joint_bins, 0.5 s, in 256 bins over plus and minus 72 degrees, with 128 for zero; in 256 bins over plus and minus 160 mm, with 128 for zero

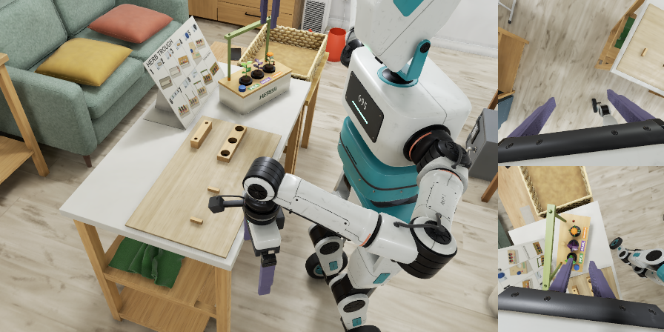R joints 36 125 -34 87 -63 97 -54, 235 -631 1155, 1 -1 -100, -53 85 -1, 40. L joints 106 51 -90 84 -81 103 -146, 504 327 1088, 0 0 -100, 0 -100 0, 128. Torso joints 393. Base. Camera 660 810 1874, -18 -69 -70, -98 22 4

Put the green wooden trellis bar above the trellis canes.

139 137 122 147 133 126 136 79 128 128 128 128 128 128 128 255 128 128 128 128
